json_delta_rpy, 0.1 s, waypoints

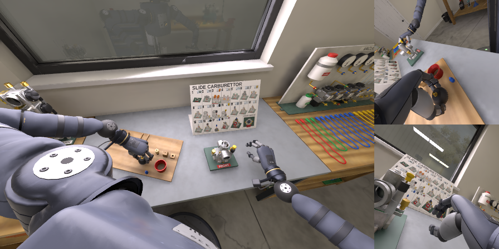R 566 -48 73, 50 51 -70, 63 34 70, 23, tips 15 28 124, 24 66 125, 6 66 126, -10 40 66, -21 39 60. L 242 384 51, 0 0 -100, -36 93 0, 38, tips 15 -19 124, 24 -72 125, 7 -72 125, -9 -40 58, -21 -40 53. Base. Head 32 48. Camera 116 43 631, 56 36 -74, 54 -84 0

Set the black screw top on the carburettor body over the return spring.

{"right": {"position": {"x": 0.1, "y": 0.2, "z": -1.2}, "grip": 0.25, "thumb": {"thumb_x": -0.5, "thumb_y": 0.2, "thumb_z": 0.0}, "index": {"index_x": -0.2, "index_y": 0.7, "index_z": -0.1}, "middle": {"middle_x": -0.7, "middle_y": 0.4, "middle_z": 0.4}, "ring": {"ring_x": 0.1, "ring_y": 0.0, "ring_z": -0.5}, "little": {"little_x": -0.4, "little_y": 0.0, "little_z": 0.1}}, "left": {"position": {"x": 27.6, "y": -6.2, "z": 30.0}, "rotation": {"roll": -0.2, "pitch": 0.4, "yaw": 7.8}, "grip": 0.26, "thumb": {"thumb_x": 1.9, "thumb_y": -22.4, "thumb_z": -5.1}, "index": {"index_x": -1.7, "index_y": 12.0, "index_z": -2.8}, "middle": {"middle_x": -1.0, "middle_y": 10.0, "middle_z": -3.0}, "ring": {"ring_x": 0.0, "ring_y": -1.0, "ring_z": -1.7}, "little": {"little_x": 0.0, "little_y": -0.9, "little_z": -1.8}}, "head": {"pan": -0.6, "tilt": 0.0}}
